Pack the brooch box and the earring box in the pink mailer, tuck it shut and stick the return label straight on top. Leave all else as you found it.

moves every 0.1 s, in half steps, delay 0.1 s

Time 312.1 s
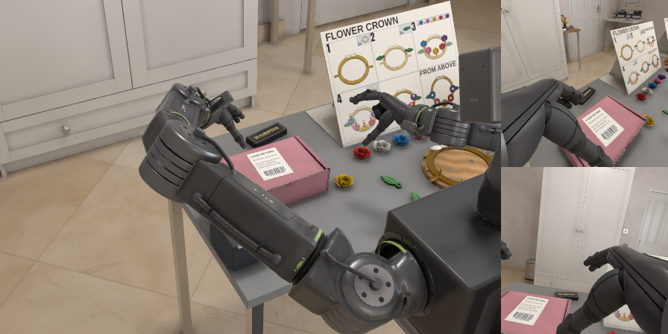C540 R554693522430568523483453586081t513489603i520589604m506589606r492534555l482533550e661700497 L490696518562578506509500400080t513511603i518411604m503411606r490410602l477412586e471641420

L479466460
L488478475
hold
hold
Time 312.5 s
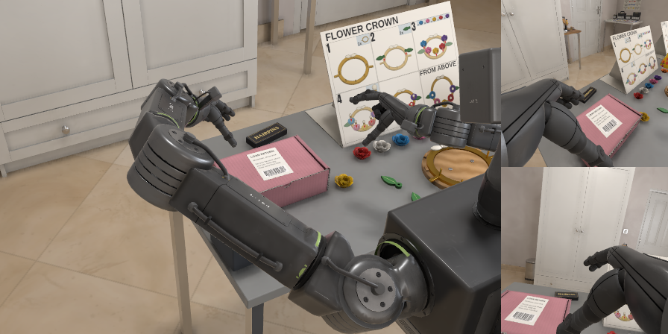C540 R554693522430568523483453586081t513489603i520589604m506589606r492534555l482533550e660700497 L486690510563578506509500400080t513511603i518411604m503411606r490410602l477412586e469637413

L500498498
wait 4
L502498500
hold
hold
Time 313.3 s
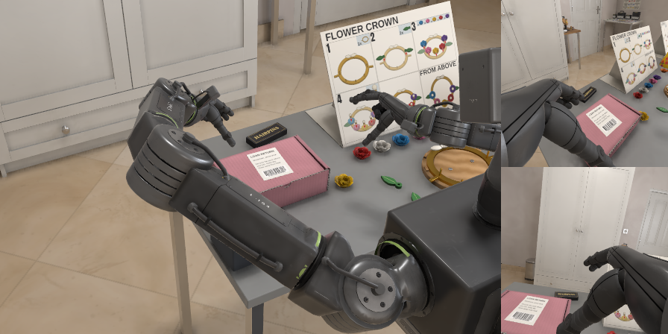C540 R554693522430568523483453586081t513489603i520589604m506589606r492534555l482533550e660700497 L486689510563578505509500400080t513511603i518411604m503411606r490410602l477412586e469637413

hold
L500500498
hold
hold
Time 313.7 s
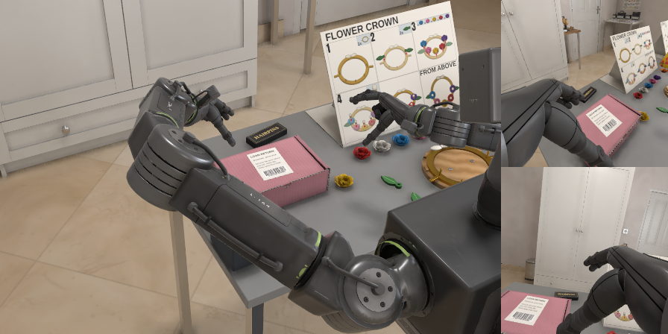C540 R554693522430568523483453586081t513489603i520589604m506589606r492534555l482533550e660700497 L486689510563578505509500400080t513511603i518411604m503411606r490410602l477412586e469637413

hold
hold
hold
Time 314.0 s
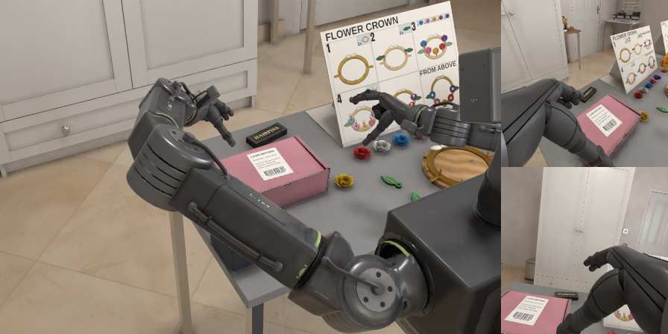C540 R554693522430568523483453586081t513489603i520589604m506589606r492534555l482533550e660700497 L485690510563578505509500400080t513511603i518411604m503411606r490410602l477412586e469638413

hold
hold
hold
hold
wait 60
done
